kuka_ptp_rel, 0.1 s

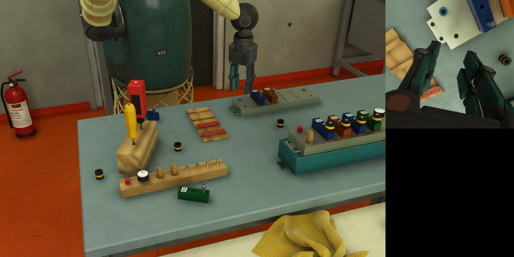R joints 138 -1 51 104 141 53 -63, 597 185 122, 0 1 -100, 74 67 1, 38. Torso joints 555. Base. Camera 1681 -321 677, -82 25 -52, 30 95 -2

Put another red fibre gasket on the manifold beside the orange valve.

PTP_REL {A1 0.20, A2 1.20, A3 -2.01, A4 1.36, A5 -0.19, A6 -1.67, A7 6.74}
